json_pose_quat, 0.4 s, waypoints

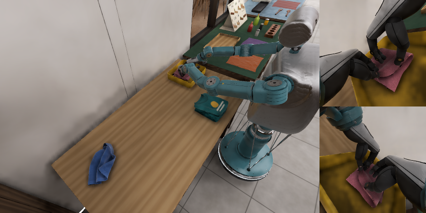R 691 -42 862, 11 21 -97, 94 30 17, 29, tips 15 25 124, 22 69 125, 4 69 125. L 715 9 849, 11 -23 -97, -92 35 -19, 0, tips 16 -37 126, 23 -52 126, 4 -50 126. Base. Camera 126 972 1719, 45 -49 -75, -78 -62 -7
{"right": {"position": [0.691, -0.042, 0.862], "rotation": [0.017, -0.580, -0.806, -0.116], "gripper": 0.029, "thumb": [0.015, 0.025, 0.124], "index": [0.022, 0.069, 0.125], "middle": [0.004, 0.069, 0.125]}, "left": {"position": [0.715, 0.009, 0.849], "rotation": [0.018, 0.557, -0.820, 0.129], "gripper": 0.000, "thumb": [0.016, -0.037, 0.126], "index": [0.023, -0.052, 0.126], "middle": [0.004, -0.050, 0.126]}, "base": [0.000, 0.000, 0.000]}

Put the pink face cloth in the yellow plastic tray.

{"right": {"position": [0.696, -0.043, 0.833], "rotation": [0.014, -0.579, -0.807, -0.117]}, "left": {"position": [0.715, 0.010, 0.848], "rotation": [0.019, 0.557, -0.820, 0.128], "thumb": [0.017, -0.054, 0.120], "index": [0.020, -0.041, 0.122], "middle": [0.005, -0.045, 0.123]}}
